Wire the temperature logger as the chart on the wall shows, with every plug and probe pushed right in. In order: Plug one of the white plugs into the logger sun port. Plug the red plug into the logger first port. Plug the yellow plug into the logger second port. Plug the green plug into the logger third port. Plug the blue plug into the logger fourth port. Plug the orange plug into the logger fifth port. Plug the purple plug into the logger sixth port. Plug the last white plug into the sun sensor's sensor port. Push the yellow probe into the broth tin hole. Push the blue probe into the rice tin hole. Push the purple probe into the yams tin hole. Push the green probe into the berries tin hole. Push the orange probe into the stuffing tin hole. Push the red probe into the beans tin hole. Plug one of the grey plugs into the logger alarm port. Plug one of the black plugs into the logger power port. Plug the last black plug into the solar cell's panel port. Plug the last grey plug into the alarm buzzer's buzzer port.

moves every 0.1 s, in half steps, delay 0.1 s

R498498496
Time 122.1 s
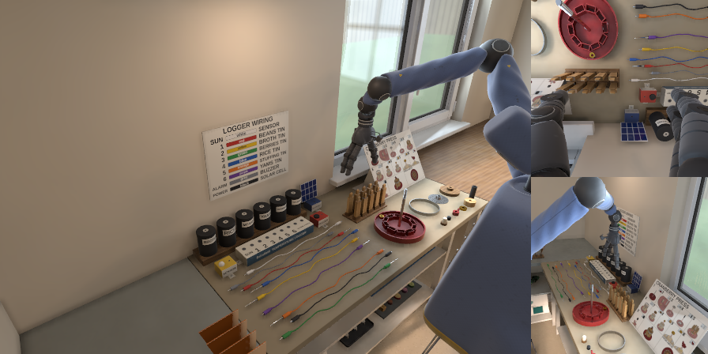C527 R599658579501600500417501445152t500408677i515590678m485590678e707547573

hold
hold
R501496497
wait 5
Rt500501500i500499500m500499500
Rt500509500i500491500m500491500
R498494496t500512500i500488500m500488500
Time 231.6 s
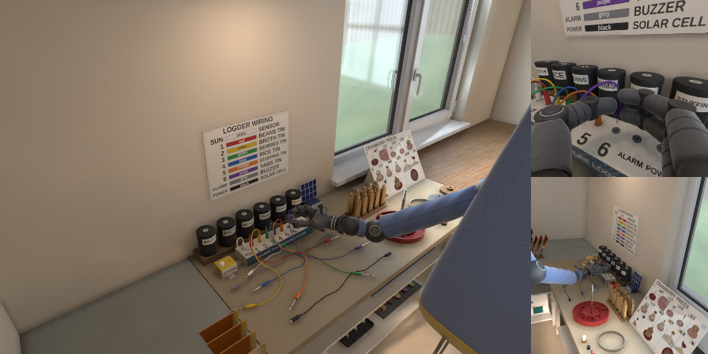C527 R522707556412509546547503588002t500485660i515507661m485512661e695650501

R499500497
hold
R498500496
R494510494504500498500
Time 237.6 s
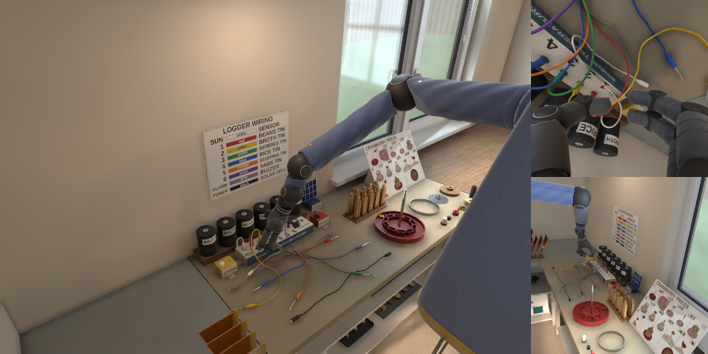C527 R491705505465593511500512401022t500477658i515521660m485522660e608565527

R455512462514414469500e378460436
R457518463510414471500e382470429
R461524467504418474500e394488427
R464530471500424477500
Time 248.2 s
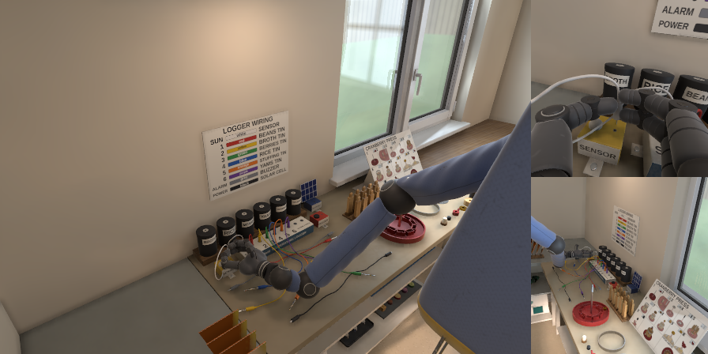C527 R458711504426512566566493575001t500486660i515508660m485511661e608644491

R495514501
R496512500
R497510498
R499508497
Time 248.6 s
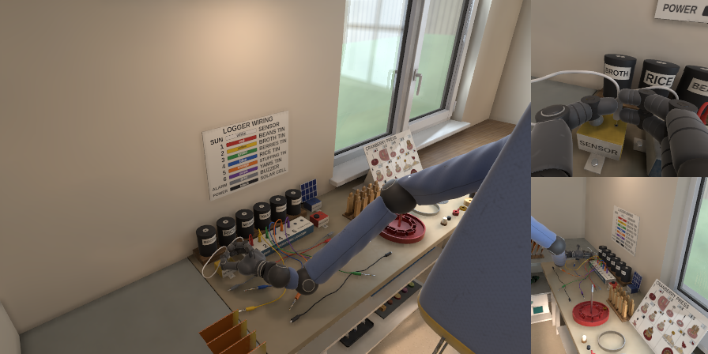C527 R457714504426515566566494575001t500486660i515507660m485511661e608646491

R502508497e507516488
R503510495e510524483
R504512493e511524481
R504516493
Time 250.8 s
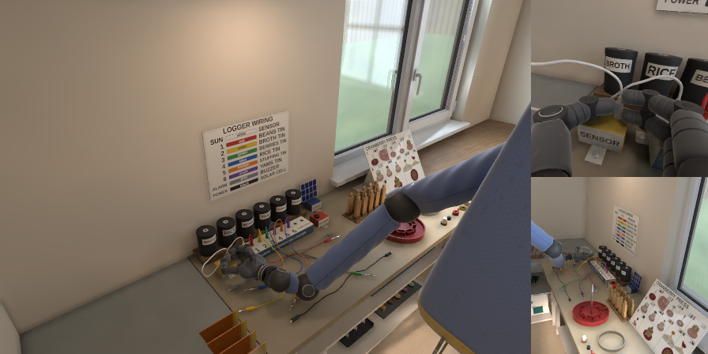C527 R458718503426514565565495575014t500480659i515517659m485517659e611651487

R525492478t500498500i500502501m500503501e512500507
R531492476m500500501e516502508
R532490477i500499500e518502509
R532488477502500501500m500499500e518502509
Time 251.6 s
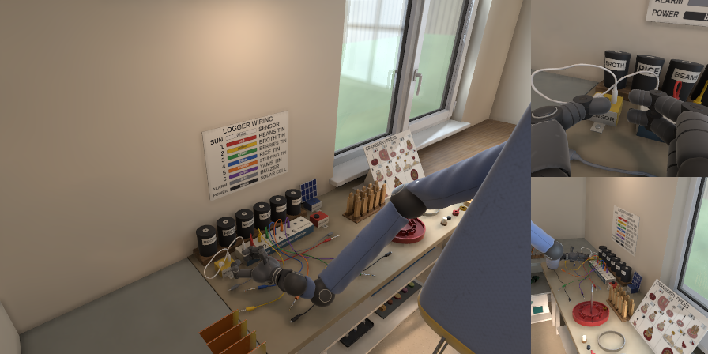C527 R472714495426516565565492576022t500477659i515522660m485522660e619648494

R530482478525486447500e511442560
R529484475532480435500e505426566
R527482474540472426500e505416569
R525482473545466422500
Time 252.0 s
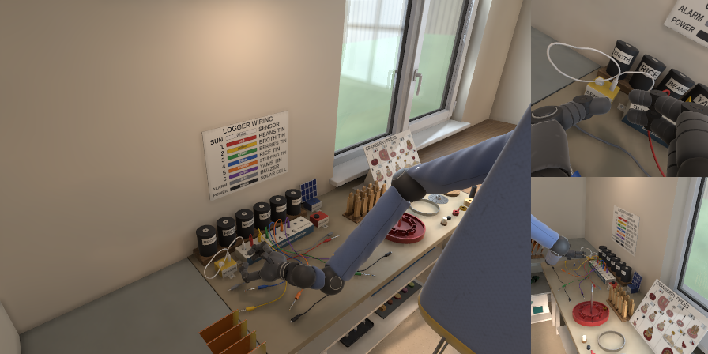C527 R479712490428533561544453577022t500477659i515522660m485522660e620633507

R521480473543462425500
R518480474538460432500
R512478472533460438500
R507480474530460443500
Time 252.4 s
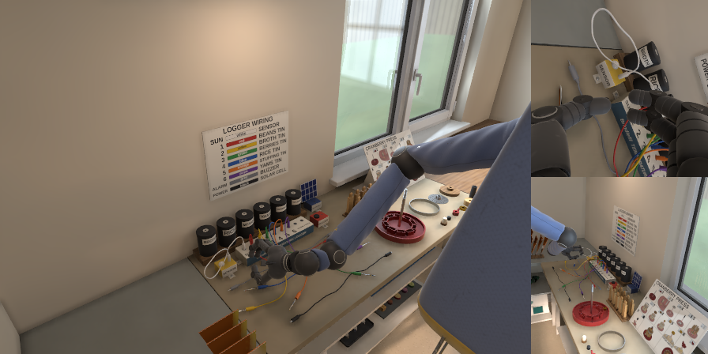C527 R484709485434551556490421560022t500477659i515522660m485522660e625624515

R501480475529460445500
R498482476526458448500e538556476
R495484474523456451500e525562466
R492486474522456452500e508566456
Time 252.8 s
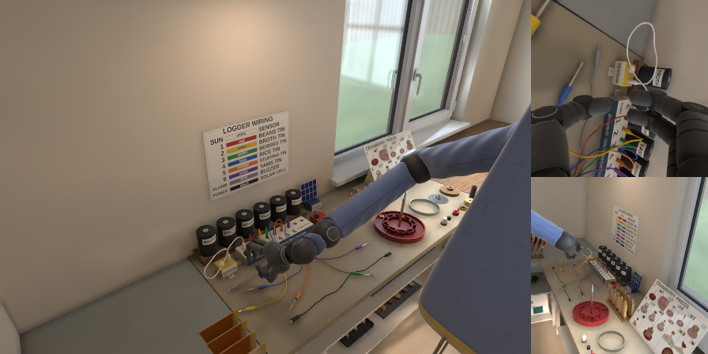C527 R484705479440564549444424532022t500477659i515522660m485522660e631633512

R490488473522454452500e488562451
R490490470522450452500e471554447
R489492468522446452500e452540448
R488496465523440451500e430516458
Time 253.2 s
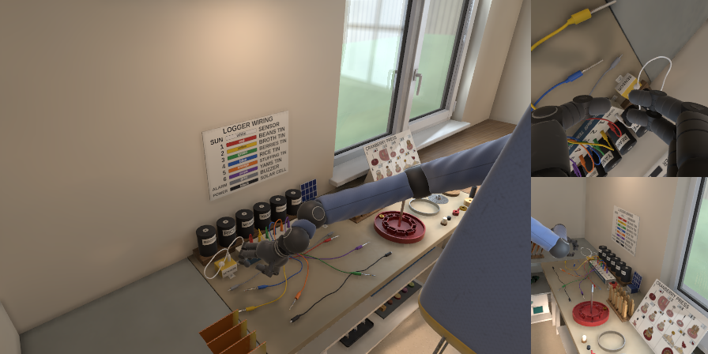C527 R483703474448576540416446493022t500477659i515522660m485522660e626643502

R485498463521432450500e412484472
R484500460519426449500e402456488
R485502458519420449500
R485506458517416452500
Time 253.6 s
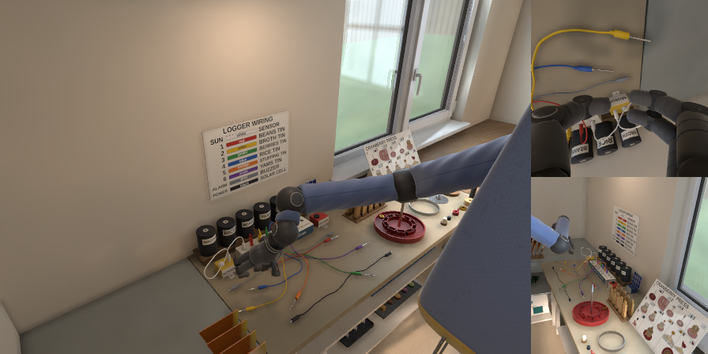C527 R481703466459587528421482441022t500477659i515522660m485522660e608635500

R484510460513412454500
R485516463509410459500
R485520467504410463500
R488526474499414467500e431418503
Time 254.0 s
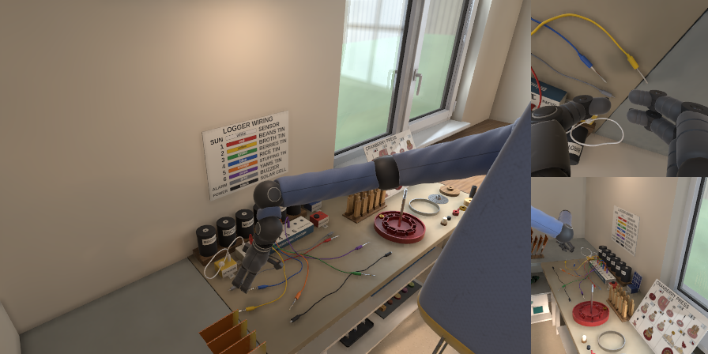C527 R479707458474595515473508404022t500477659i515522660m485522660e594624499

R488530477494422471500e424384510
R490532485490436478500e431392503
R493534489488452481500e449438488
R496534491492474490500e471484482
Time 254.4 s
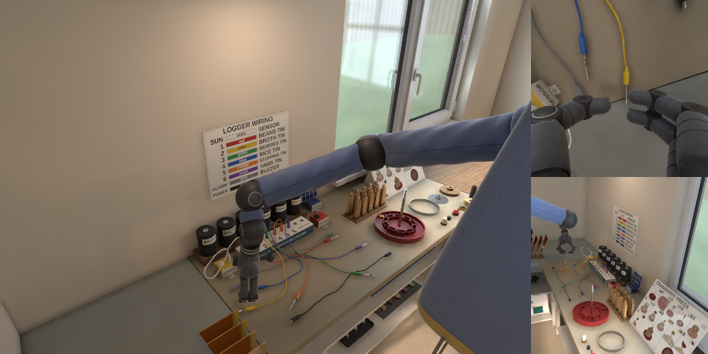C527 R477715454490599501528504404022t500477659i515522660m485522660e580604499

R496530491e488508486
R500518496e496512491
R499504497500500500500
hold
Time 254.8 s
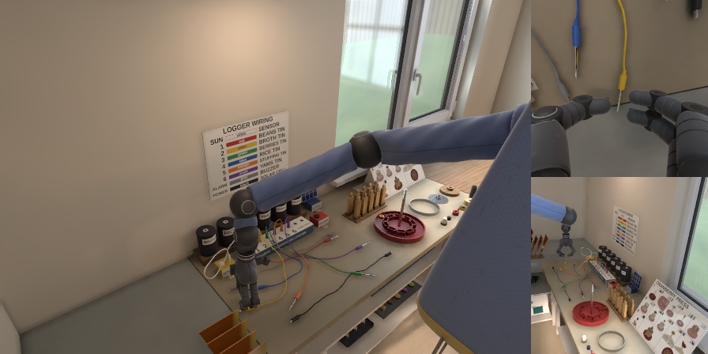C527 R477720453493600498535500406022t500477659i515522660m485522660e578605497

hold
R512512500
R522528502
R527534505
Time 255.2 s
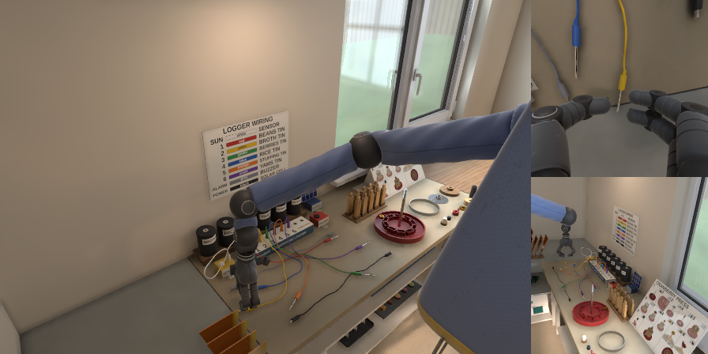C527 R478722453493600498535500406022t500477659i515522660m485522660e580607497

R526534504
R521534501
R511532497
R504526500
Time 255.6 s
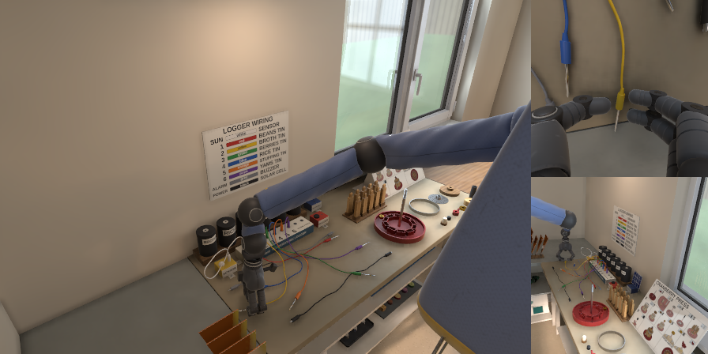C527 R483730454493600497535500406022t500477659i515522660m485522660e583611498

R501518498t500504500i500496500m500496500
Rt500505500i500495500m500495500
Rm500495500
Rt500504500i500496501m500495500
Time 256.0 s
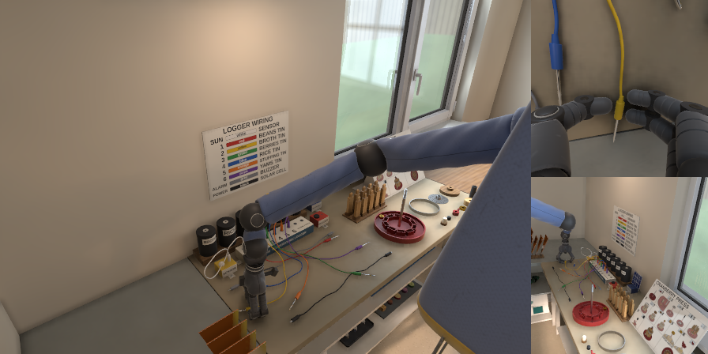C527 R483733454493600497535500406015t500480659i515518659m485518660e583612497

Rt500503500i500496501m500495500
Rt500503500i500496501m500495500
Rt500504500i500496501m500495500
Rt500504500i500496501m500498500
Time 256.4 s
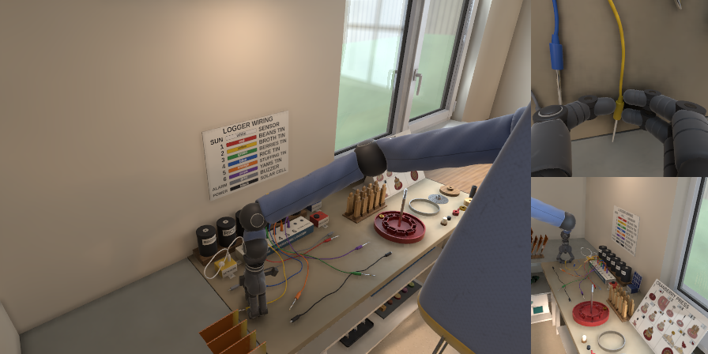C527 R483733454493600497535500406007t500484659i515513659m485513660e583612497

Rt500499499i500501500
Rt500501498i500500499m500498498
Rt500503498i500498499m500495498
Rt500505498i500496499m500495498
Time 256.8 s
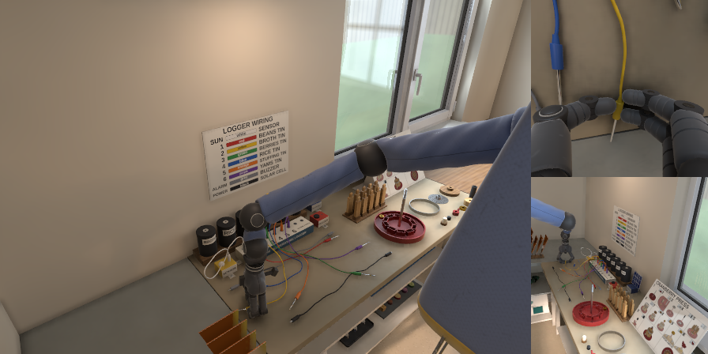C527 R483733454493600498535500406006t500484658i515513659m485512660e583612497

R501498498t500510495i500492497m500491496
R501496498t500516491i500487494m500486492
Rt500517489i500486493m500485491
R501494498t500517489m500485491
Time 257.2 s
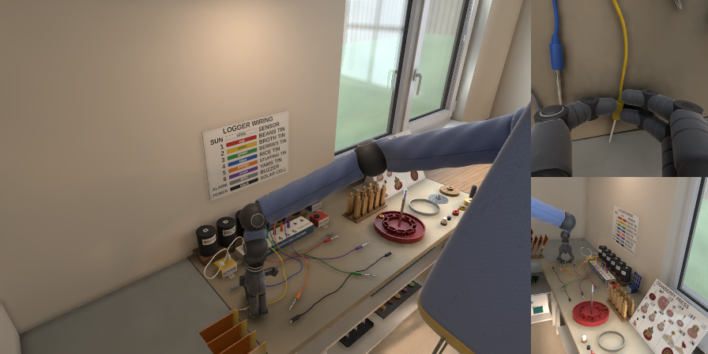C527 R483733454493600498535500406002t500486658i515511659m485510660e583612497

R501486498i500487493
R502474501t500515491i500489495m500487493
R503456502t500513493i500491496m500489494
R505440503500504500500
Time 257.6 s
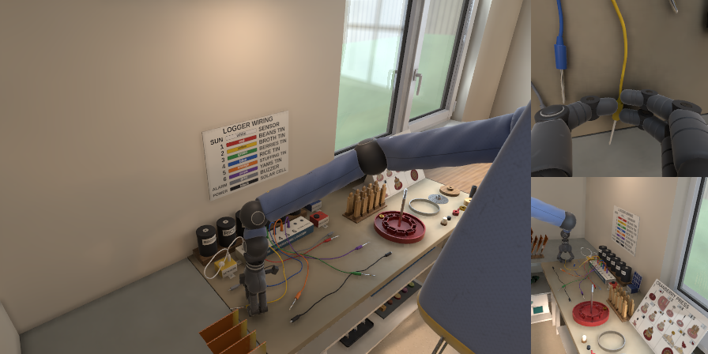C527 R484729454492600498535500406002t500486658i515510659m485510660e584610500

R506424506503520507500t500514492i500490495m500487494
R507414504507538516500t500516490i500488494m500486492
R511410504505556522500t500517488i500486492m500484491
R510410506503570525500t500518488m500483490
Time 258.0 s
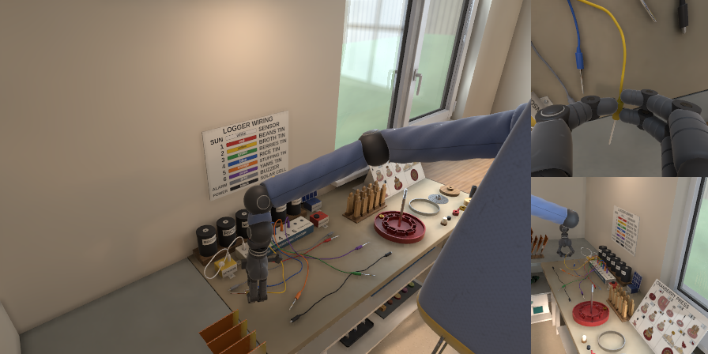C527 R485713456484599503515506401001t500486659i515510660m485510661e592605507

R510414506499576529500e541496529
R507418504495578532500i500486492
R502420508491578534500
R498420515487578537500
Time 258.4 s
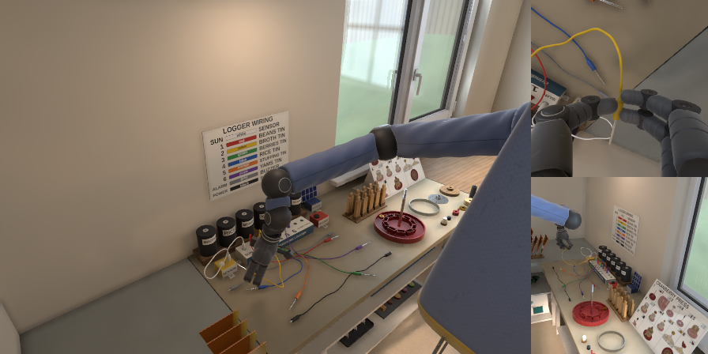C527 R486694458467593515459500409001t500486659i515510659m485510661e600605513

R487428529483580539500e527492521
R473438545479580543500e529498518
R460454555476576548500e545530511
R454468561474572552500e560556506
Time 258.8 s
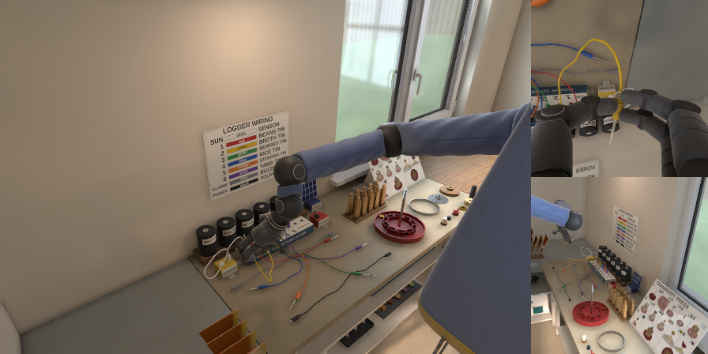C527 R482679466452583527420470449001t500486659i515510660m485510661e607607516

R452478564471568552500e568564503
R454482565470564554500e572556504
R454484561467558555500e569538509
R458486559467552555500e558514516
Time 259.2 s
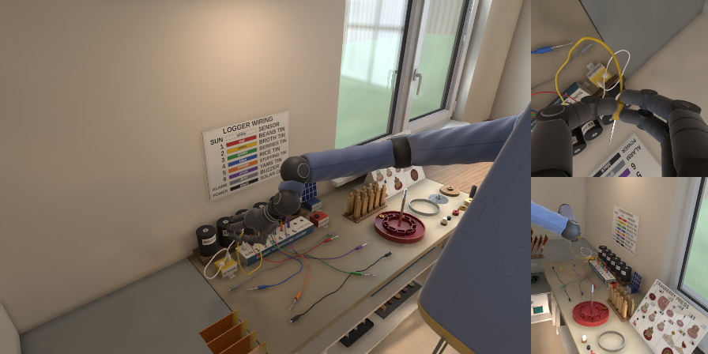C527 R471674481439570537425434501001t500486659i515510660m485510661e619619516

R458486554470546554500e543496521
R459486552467542555500e531486519
R459486552466540557500e520486514
R458484559462538559500e511498504
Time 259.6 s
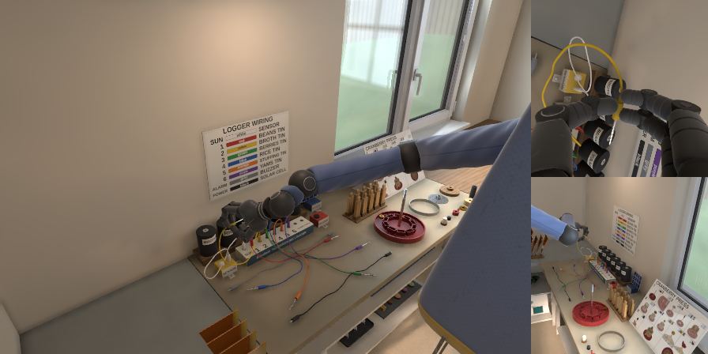C527 R462671493429555544462418543001t500486659i515510660m485510661e625620517

R453484563458538566500e503520490
R448484567452536572500e498540476
R448486567451532573500e491560460
R446488566453528574500e483568448
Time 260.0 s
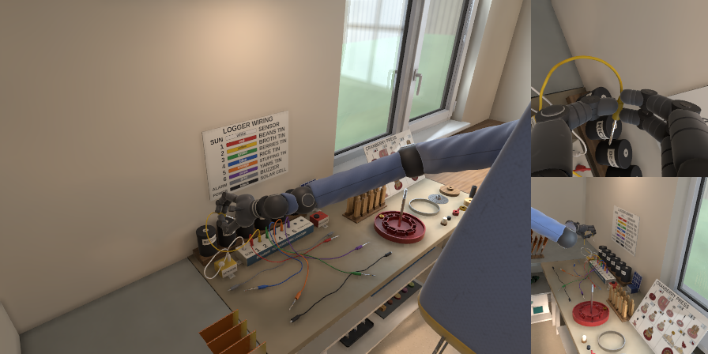C527 R451668508421536550516434573001t500486659i515510660m485510661e625629512

R441492563455522571500e471572436
R442494554464516564500e459564433
R444498546473512553500e450550435
R453500532485506537500e453530451
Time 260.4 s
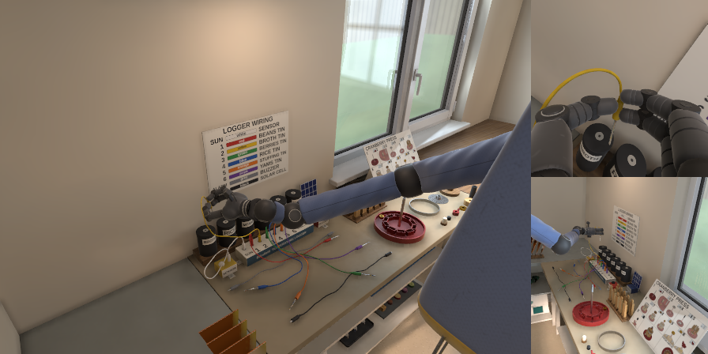C527 R438666521417514554550477583001t500486659i515510660m485510661e617641500

R464500521
R479498511
R491498504
Rt500515490i500488494m500486492
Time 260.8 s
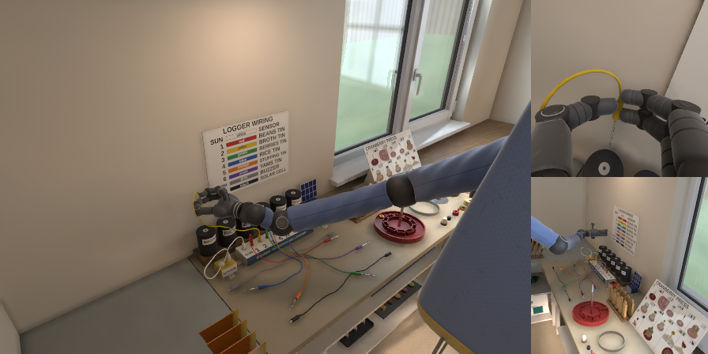C527 R431666526416507555553487584001t500486659i515510660m485510661e612642496

Rt500514491i500490494m500487493
hold
hold
R501502494502500504500
R505508491507500509500
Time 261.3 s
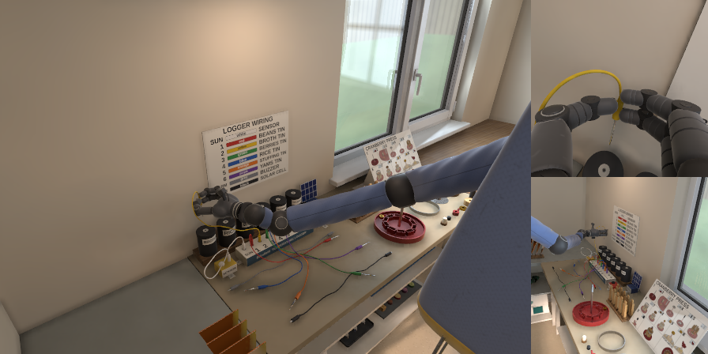C527 R431666526416507555553486583001t500486659i515510660m485510661e612643495

R509518489507500511500i500489494
R509524489507500511500
R512536488e495516481
R513544489503500502500e498514485
